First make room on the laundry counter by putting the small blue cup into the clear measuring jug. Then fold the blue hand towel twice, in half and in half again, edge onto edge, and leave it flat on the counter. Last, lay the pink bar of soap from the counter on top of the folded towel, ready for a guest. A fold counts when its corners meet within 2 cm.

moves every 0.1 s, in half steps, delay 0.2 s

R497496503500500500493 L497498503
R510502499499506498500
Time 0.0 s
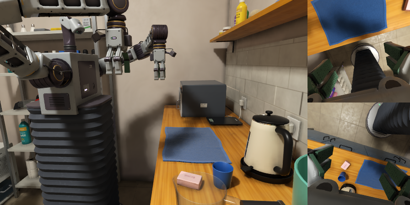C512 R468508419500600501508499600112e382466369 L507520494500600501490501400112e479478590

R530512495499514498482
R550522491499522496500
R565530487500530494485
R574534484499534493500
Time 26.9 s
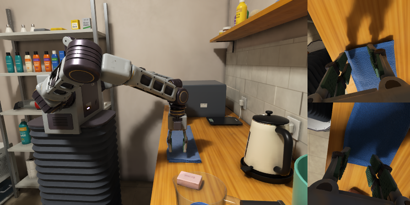C512 R523591446500600500600500491049e445496393 L532590545500600500600500491050e469521625

hold
hold
R497498500
R493488495500498500500 L497494490500504500500
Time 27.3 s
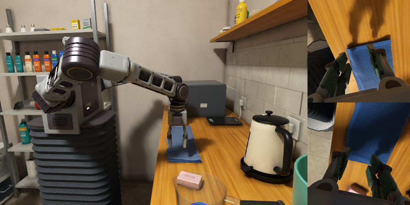C512 R523588446500600500600500491049e444495393 L532587546500600500600500491050e469520625

R490470488500494500500 L495490470499512498500
R483448477500490500503 L496488446500522497500
R477426467500486500500 L496488427502532496500
R472410458500484500503 L495486415500536497500e535490436
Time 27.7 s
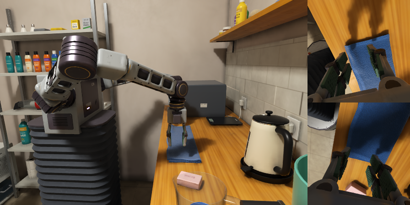C512 R522584445500600500600500494050e442494392 L532586541501600500599499485050e470519623

R467404452500480500500 L493484411500536497500
R462410446500476500503e449500462 L494484413500536494500
R457420437501472502500 L494486413500538494500
R452432428500468503503 L495486415499536496500
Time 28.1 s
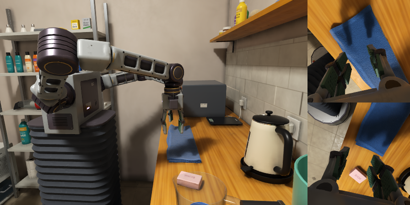C512 R516565435501600500600499508057e431490385 L531583523503600500591498459050e476517611

R447444419498466501500 L495490415500536497500
R442456418498464501504 L495492415502536496500
R443464415498462501500 L494494413500538494500
R443470415500462503504e445546463 L494498416500538494500
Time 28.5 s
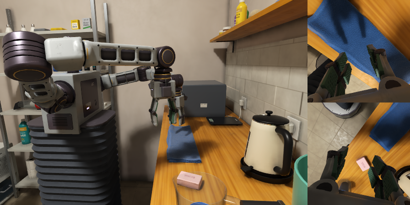C512 R506551419501600500595499532063e416493374 L530582504505600500576496435050e482517597

R443472415498464504500e447552466 L494500416502536496500
R442472418497464503503 L495502415502536496500
R442472418498462501500 L495504415502536496500
R442472418498462501504 L495508417502536496500
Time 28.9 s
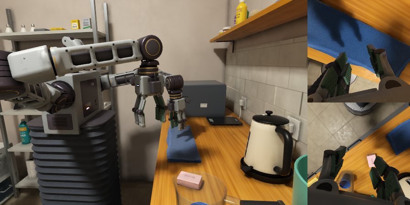C512 R494545400501600501582499557071e402504365 L529582484508600500555496417050e484518580

R444472416498464501500 L495510417502536496500
R449474425498468501500 L494512416502536496500
R459480443498474504500 L494512416502536496500
R473486462498482504500 L495512417503538495500
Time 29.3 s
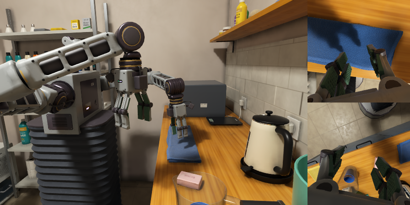C512 R483539381501600501564498577076e391517360 L528584465510600500530497405050e484520562

R487492485498492501500 L496514419502536493500
L496514425502534493500
L495510439502528496500
L496504459500518497500
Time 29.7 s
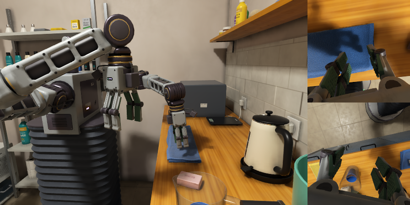C512 R478537374500600501555499584076e387522359 L527588446513599499503499400050e479524542

L497500484500508497500
hold
hold
hold
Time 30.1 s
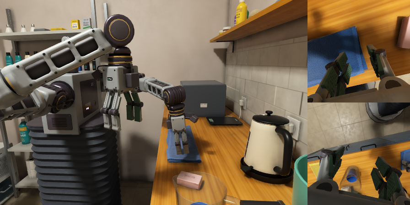C512 R478538374500600500555500583076e387522359 L527589438514599499491500400050e474527530

hold
hold
L497496505
R498496504
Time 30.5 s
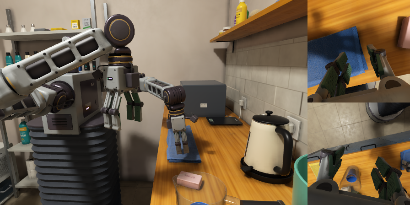C512 R478537374500600500555500583076e387522359 L527589438514599499491500400050e474527531

hold
hold
hold
L505514506
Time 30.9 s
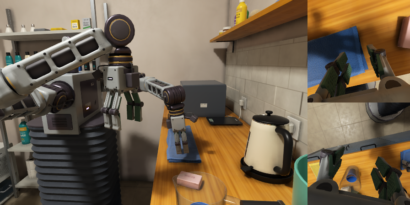C512 R478537375500600500555500583076e387522359 L527589439514599499491500400050e474527531

L511534509
L513544510
L509544508
L505536506
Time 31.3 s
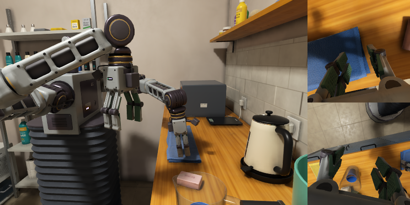C512 R478537374500600500555500583076e387522359 L529594439514599499491500400050e474529531

L498526504
L495510504
L495506504500500500497
L497506503
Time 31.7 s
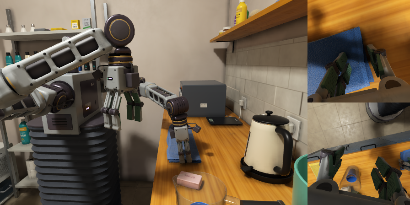C512 R478537375500600500555500583076e387522359 L530601440514599499491500400050e473533529

hold
hold
hold
L496508501497500500488
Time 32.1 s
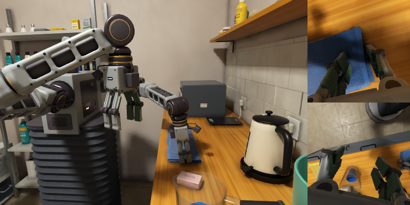C512 R478537375500600500555500583076e388522359 L530601440514599500491501400048e473533529

L496508501497500500476
hold
L496508498497500500490
L496506498497500500490
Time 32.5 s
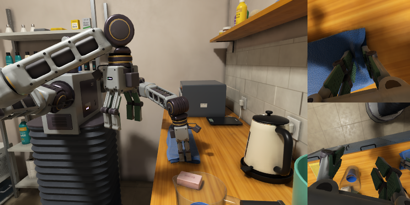C512 R478537375500600500555500583076e388522359 L530601441514599500491501400025e473533529

L496506498496500498491
L496504498496500498492
L496502501497500500494
L496502501499500498495
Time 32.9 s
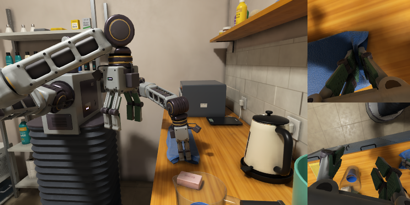C512 R478538374500600500555500583076e388522359 L530601440514599499491500400011e473533529

hold
hold
L497502503
hold
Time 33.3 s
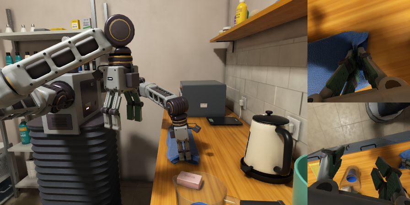C512 R478537374500600500555500583076e388522359 L530601440514599499491500400008e473533529

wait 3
L496482511
L497460521
L499438535497500500500
L501424547494500502500e524456556
L501422560490500501500e528450576
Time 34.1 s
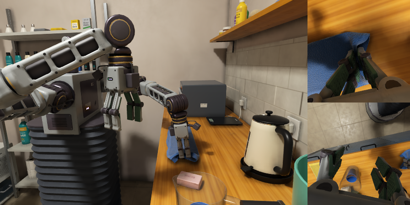C512 R478538374500600500555500583076e388522359 L530597442514599499491500400008e475531533

L502428567486500502500e527456590
L503434574484502503500
L505436577481502503500
L505438580479500503500
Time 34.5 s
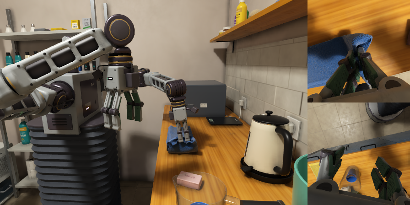C512 R478537375500600500555500583076e387522359 L531582453514599492490493401008e482520551

L505434585479500503500
L506432590479502503500
L506434593479502503500
L507446597477502504500
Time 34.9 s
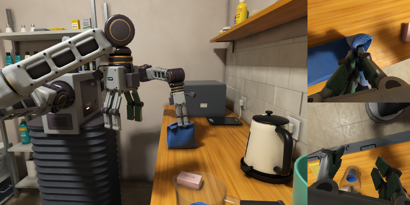C512 R478537374500600500555500583076e387522359 L533569470513597477490479403008e484516577

L506470603479502503500
L506502605481502503500e473532600
L507532600486502502500e468534591
L504554594489502502500
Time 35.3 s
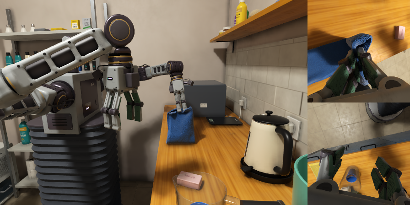C512 R478537375500600500555500583076e387522359 L534559491511592462489463408008e480518602

L503564590491502502500
L503566587491500502500
L504566581490500501500
L503558574493500501500
